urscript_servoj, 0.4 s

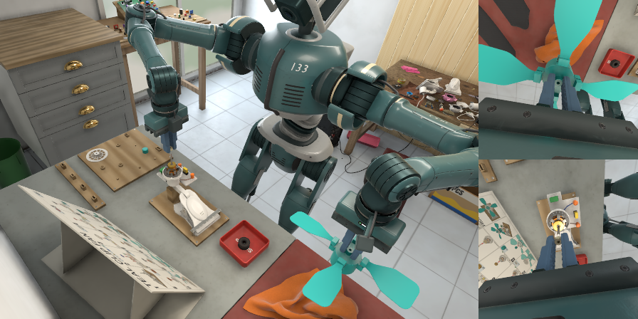R joints 107 37 -103 108 -78 83 -23, 426 -125 1034, 0 1 -100, -100 -3 0, 12. L joints 119 80 -108 107 -82 99 -152, 387 414 1076, 0 -1 -100, 2 -100 1, 13. Torso joints 430. Base. Camera 821 459 1615, -58 -47 -67, -68 73 7
servoj([1.8609, 0.6395, -1.8034, 1.8835, -1.3613, 1.4413, -0.3963]) # right
rq_move(228) # right
servoj([2.0792, 1.4045, -1.8804, 1.8739, -1.4266, 1.7285, -2.6563]) # left
rq_move(225) # left
set_torso([0.430])
set_base([0.000, 0.000, 0.0000])

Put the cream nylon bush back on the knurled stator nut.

servoj([1.8297, 0.6421, -1.8216, 1.8947, -1.3980, 1.4123, -0.3864]) # right
rq_move(255) # right
servoj([2.0798, 1.4046, -1.8799, 1.8743, -1.4263, 1.7294, -2.6560]) # left
rq_move(255) # left
set_base([0.000, 0.000, 0.0001])
